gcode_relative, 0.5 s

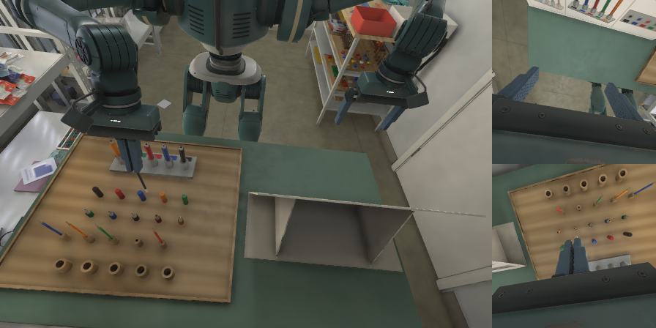R 587 -108 1035, 30 0 -95, 2 -100 1, 3. L 393 396 1043, 0 0 -100, 0 -100 0, 110. Base. Camera 842 98 1420, -60 3 -80, -7 99 9

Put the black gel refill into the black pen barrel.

T1 G91 G1 X-112.6 Y29.5 Z5.2 A0.0 B0.0 C0.0 S0.0
